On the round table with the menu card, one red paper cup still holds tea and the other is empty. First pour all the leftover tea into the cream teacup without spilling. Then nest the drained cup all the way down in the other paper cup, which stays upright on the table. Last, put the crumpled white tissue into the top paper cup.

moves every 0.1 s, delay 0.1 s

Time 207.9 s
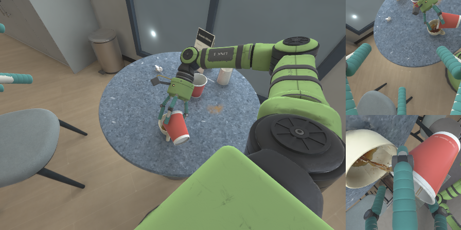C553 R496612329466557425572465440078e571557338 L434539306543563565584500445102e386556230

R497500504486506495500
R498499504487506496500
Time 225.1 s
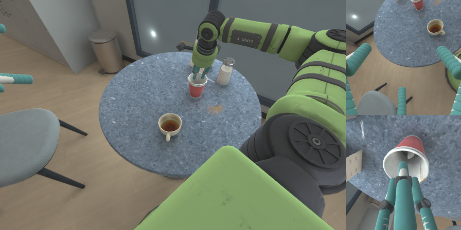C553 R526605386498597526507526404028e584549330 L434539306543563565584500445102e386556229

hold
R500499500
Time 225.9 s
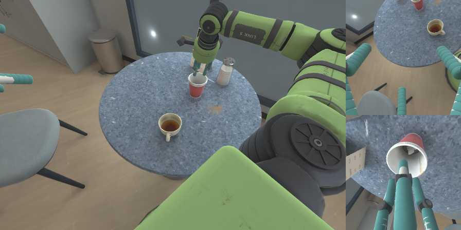C553 R527601385498596528508529404054e586549329 L434539306543563565584500445102e386556229

R502468479518500502536
R502468474520500502500
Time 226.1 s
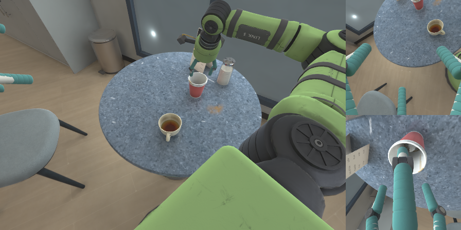C553 R527598384498594534507534406082e587549327 L434539306543563565584500445102e386556229

R502471470520500502500
R502475470519500501500
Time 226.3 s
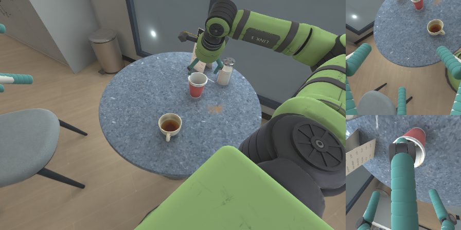C553 R527592380497590544507544411102e591549324 L434539306543563565584500445102e386556229

R501481475515500501500
R501487481510500501500
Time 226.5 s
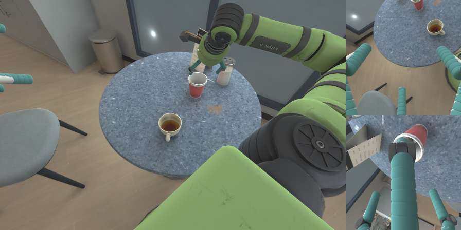C553 R527588375496584554507554416102e595550320 L434539306543563565584500445102e386556229

hold
R500498495
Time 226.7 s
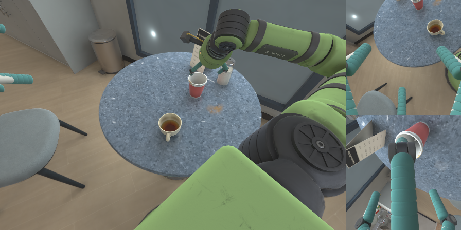C553 R528585371495579561506561421102e597550317 L434539306543563565584500445102e386556230

hold
hold
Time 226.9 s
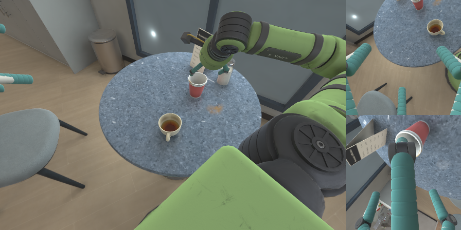C553 R528585370495579561506562421102e597550317 L434539306543563565584500445102e386556230

hold
hold
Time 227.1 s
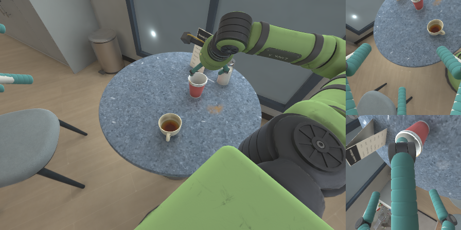C553 R528585370495579561506562421102e597550316 L434539306543563565584500445102e386556229

hold
hold
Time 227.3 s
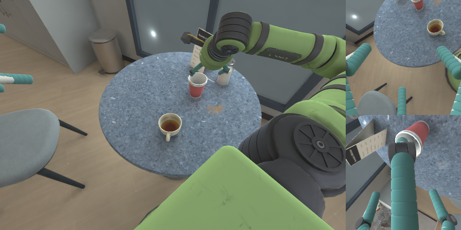C553 R528585370495579561506562421102e597550317 L434539306543563565584500445102e386556229

hold
hold
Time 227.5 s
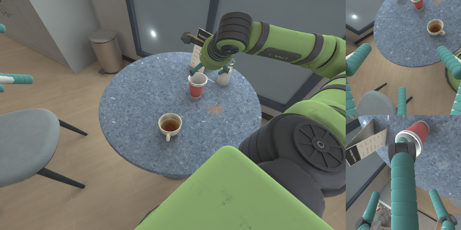C553 R528585370495579561506561421102e597550317 L434539306543563565584500445102e386556229

hold
hold
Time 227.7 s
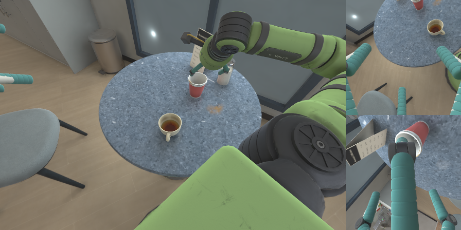C553 R528585370495579561506561421102e597550317 L434539306543563565584500445102e386556229

hold
hold
